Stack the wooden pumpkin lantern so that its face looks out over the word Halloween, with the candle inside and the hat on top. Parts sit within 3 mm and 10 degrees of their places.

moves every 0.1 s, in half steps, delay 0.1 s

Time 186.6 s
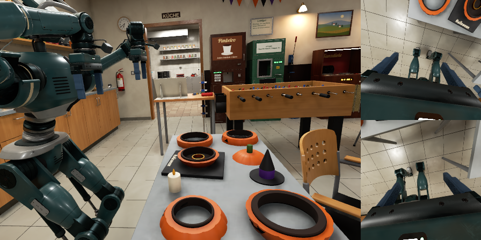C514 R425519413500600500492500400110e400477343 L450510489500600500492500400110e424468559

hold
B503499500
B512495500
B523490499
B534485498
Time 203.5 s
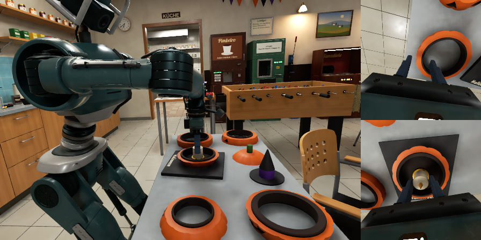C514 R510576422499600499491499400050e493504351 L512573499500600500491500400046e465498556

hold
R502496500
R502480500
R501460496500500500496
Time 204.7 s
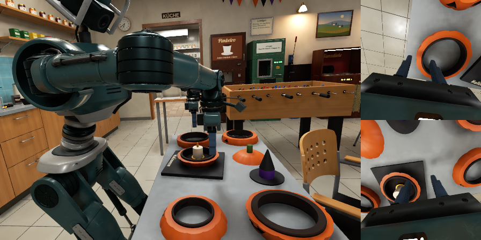C514 R522567391499600500484500401050e483500329 L512573499500600500491500400046e465498556

R538512407500506498500
R538512405500506498500e469496464
R536510408498506500500e475498471
R538510407498506500500e480506476
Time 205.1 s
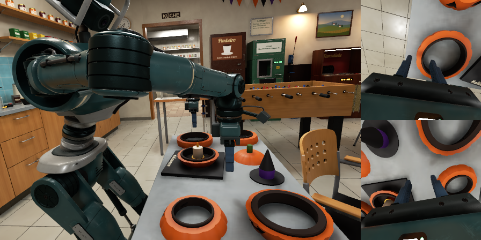C514 R530570370499600500479500402050e476500320 L512573499500600500491500400046e465499556

R538512407500506500500e481508480
R538512405500506498500e484504483
R538512407500506498500
R538510407500506498500
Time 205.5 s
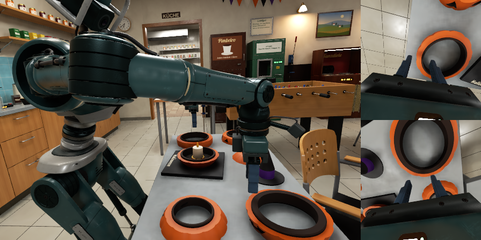C514 R539573346500600500474500403050e472502317 L512573499500600500491500400046e465498556

R535510412500506500500
R534510416500506500500
R526508436
R517506457498502498500
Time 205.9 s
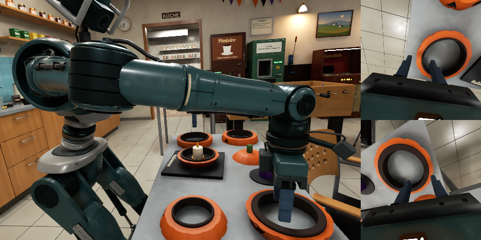C514 R545575331499600501471500404050e473504317 L512573499500600500491500400046e465498556

R510502479
R503500493
R500500500
hold
R500502500
R501516496
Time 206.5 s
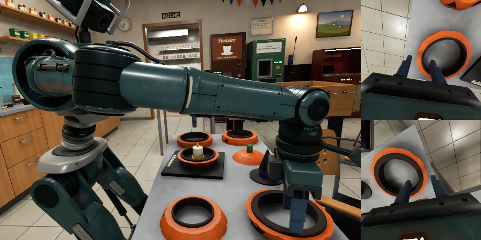C514 R546575328500600500471500404050e473505318 L512573499500600500491500400046e465498556

R502534491
R502548491
R501552494
R500542498
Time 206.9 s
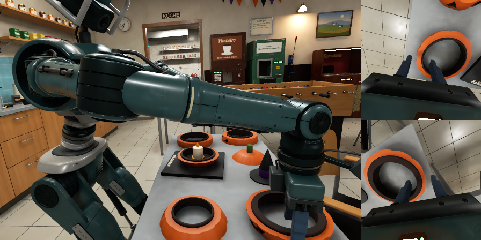C514 R546583327500600500471500404050e475509319 L512573499500600500491500400046e465498556

R500528500
R500514500
hold
hold
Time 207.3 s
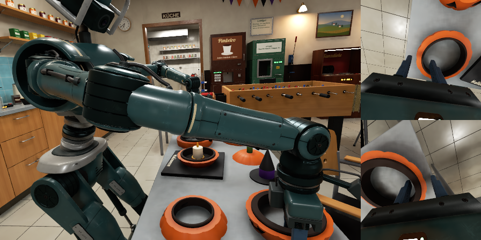C514 R546588326500600500471500404050e475511320 L512573499500600500491500400046e465498556

R500500500500500500465
hold
hold
hold
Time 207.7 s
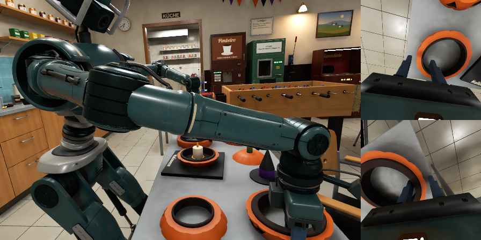C514 R546588326500600500471500404030e475511320 L512573499500600500491500400046e465498556

hold
hold
R498496500
R495480507
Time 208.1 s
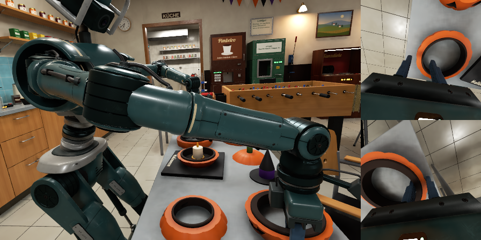C514 R546588326500600499471499404026e475511320 L512573499500600500491500400046e465498556

R490460519500502500500
R472456548502508500500
R453462574502512500500
R446464586500512502500
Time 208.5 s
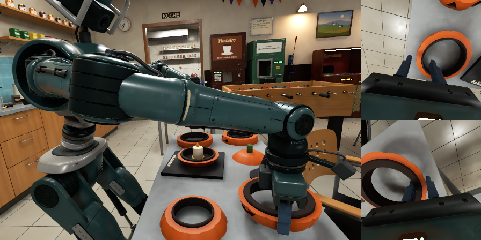C514 R539579339500600499465499406026e471506315 L512573499500600500491500400046e465498556

R445466591502512502500e489476488
R447468590502512502500
R447468590502512502500
R445468591502514502500
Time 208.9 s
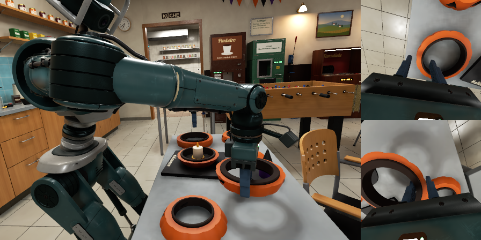C514 R529573356500600500457500410026e469501314 L512573499500600500491500400046e465498556

R444468589500514502500
R446468588500512500500
R447470590502512500500
R447470590502512502500e527480527
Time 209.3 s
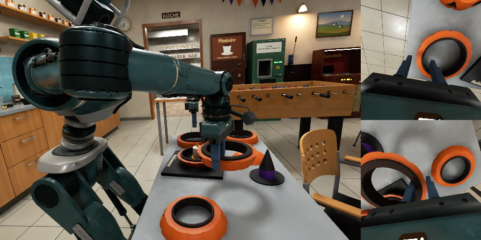C514 R516565379500600500447500415026e473499317 L512573499500600500491500400046e465498556

R446468588500512502500
R446468588500514502500
R446470588502514502500
R448480586502512500500
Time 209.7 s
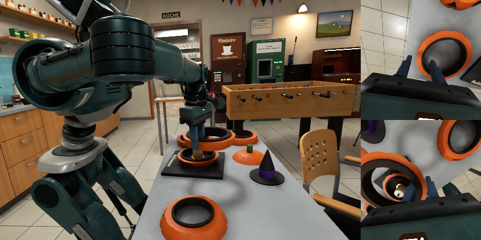C514 R505559396500600500440500420026e480495326 L512573499500600500491500400046e465498556

R454492578500510500500
R470512550500508502500
R486530522
R497524505
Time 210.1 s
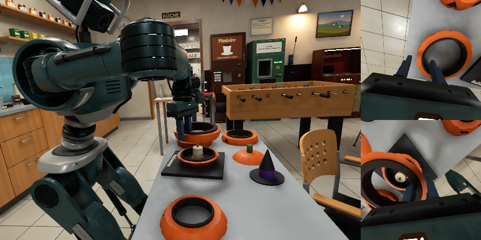C514 R499561408499600499435499424026e486496335 L512573499500600500491500400046e465498556

hold
R500500500502500498500
hold
hold
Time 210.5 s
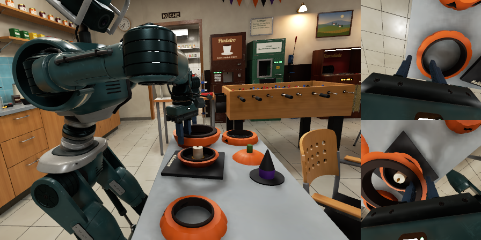C514 R498562408500600500435500424026e486496335 L512573499500600500491500400046e465498556

R502516500
R502532500500502500500
R502544500
R502548500
